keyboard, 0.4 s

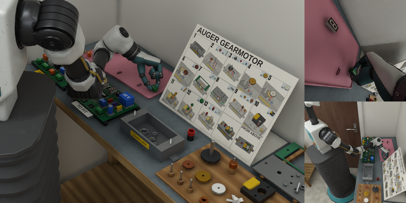R 70 1016 1525, 27 85 -46, 86 0 51, 4, tips 15 33 124, 16 60 125, 6 44 71, -10 40 62, -22 40 56. Base. Camera 1039, 4 58 81, 100 -6 0

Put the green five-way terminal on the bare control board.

> a4 r21 s2 q5 x3
